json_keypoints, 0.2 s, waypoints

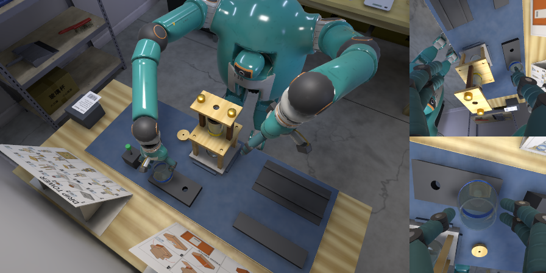R 623 -183 132, 1 0 -100, 9 -100 0, 64, tips 0 -41 145, 12 39 146, -12 40 146. L 554 130 393, -14 -21 -97, 83 -56 0, 100, tips 0 59 146, 12 -58 147, -12 -58 147. Base. Camera 913 129 943, -48 -22 -85, -37 93 -3
{"right": {"points": [622.0, -183.0, 252.4, 619.2, -141.5, 132.4, 626.5, -224.9, 132.5], "thumb": [0.0, -41.2, 145.3], "index": [11.5, 39.5, 146.2], "middle": [-11.5, 39.8, 146.5]}, "left": {"points": [570.7, 155.9, 509.4, 603.8, 96.8, 393.6, 504.4, 164.0, 393.0], "thumb": [0.0, 59.2, 145.8], "index": [11.5, -57.8, 146.7], "middle": [-11.5, -57.9, 146.8]}, "base": [0.0, 0.0, 0.000]}

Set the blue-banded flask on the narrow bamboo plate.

{"right": {"points": [622.4, -182.6, 252.6, 620.0, -146.0, 132.5, 626.4, -219.7, 132.7], "thumb": [0.0, -36.7, 145.3], "index": [11.5, 35.0, 146.2], "middle": [-11.5, 35.3, 146.5]}, "left": {"points": [570.1, 158.1, 508.8, 603.4, 98.2, 393.7, 504.1, 164.4, 392.4], "thumb": [0.0, 58.7, 145.6], "index": [11.5, -57.4, 147.2], "middle": [-11.5, -58.5, 146.7]}, "base": [0.2, 0.2, 0.000]}
